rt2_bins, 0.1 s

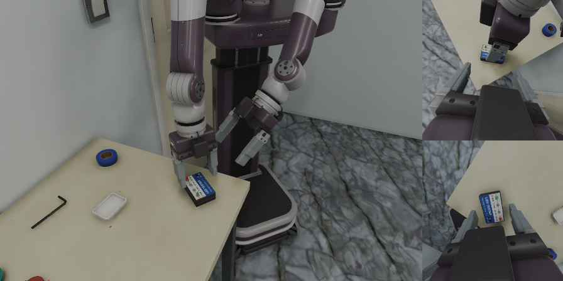R 417 -393 66, 13 2 -99, 12 -99 -1, 72. L 400 -300 110, 10 -70 -71, -99 -14 0, 94. Camera 902 -538 559, -74 28 -61, 36 93 -1

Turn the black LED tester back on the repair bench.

0 129 129 124 129 123 128 59 128 132 132 128 128 128 0
